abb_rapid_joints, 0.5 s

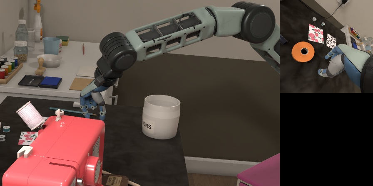R joints -67 47 3 60 -31 64 64, 619 660 83, -14 -15 -98, 96 23 -17, 24, tips 13 14 104, 13 65 106, 5 37 63, -8 34 56, -18 33 50. Camera -334 1463 578, 66 -68 -32, -69 -71 8
MoveAbsJ [-66.9,46.7,2.9,60.3,-30.6,64.5,64.1], vmax, fine, tool0;
g_MoveTo 24.3;
Set_thumb [12.7,13.7,104.2];
Set_index [12.8,64.8,105.6];
Set_middle [5.3,36.5,62.9];
Set_ring [-8.4,33.8,55.9];
Set_little [-17.8,33.3,49.6];

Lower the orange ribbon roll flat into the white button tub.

MoveAbsJ [-65.9,49.1,8.2,58.1,-31.8,58.2,49.0], vmax, fine, tool0;
g_MoveTo 24.5;
Set_thumb [12.8,13.5,104.2];
Set_index [12.9,65.0,104.9];
Set_middle [5.3,36.6,63.0];
Set_ring [-8.4,33.8,56.1];
Set_little [-17.5,33.3,49.5];
